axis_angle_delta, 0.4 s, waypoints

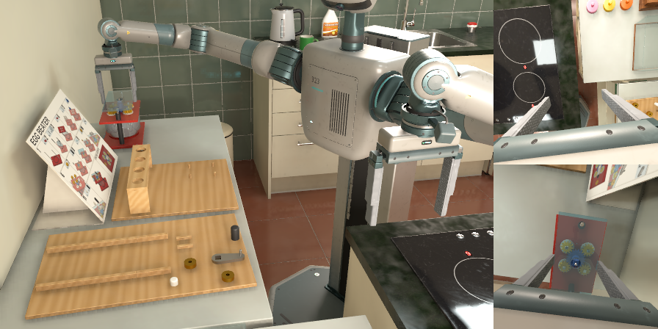R 454 -760 156, 0 0 -100, 88 -47 0, 104. L 413 473 264, 0 0 -100, 91 -42 0, 128. Base. Camera 1086 889 743, -53 -71 -46, -80 60 -1

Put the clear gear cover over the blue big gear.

right position: 0.1 -0.1 -0.7; gripper: 9.7
left position: 0.0 0.0 0.0; rotation: -0.97 0.24 0.04 0.1
base: 0.0 0.0 0.0
